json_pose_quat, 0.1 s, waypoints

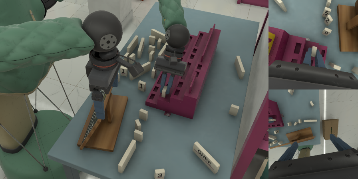R 619 -407 306, 0 0 -100, 0 -100 0, 110. L 741 -108 75, -7 -48 -88, -99 14 0, 13. Base. Camera 813 -919 877, -16 69 -70, 97 24 0
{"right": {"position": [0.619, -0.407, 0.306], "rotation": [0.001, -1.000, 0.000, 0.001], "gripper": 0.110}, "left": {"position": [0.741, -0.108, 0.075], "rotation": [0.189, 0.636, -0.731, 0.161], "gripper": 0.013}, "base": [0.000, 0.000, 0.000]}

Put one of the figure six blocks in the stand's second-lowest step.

{"right": {"position": [0.618, -0.408, 0.306], "rotation": [0.000, -1.000, 0.000, 0.000]}, "left": {"position": [0.741, -0.108, 0.076], "gripper": 0.027}, "base": [0.000, 0.000, 0.001]}
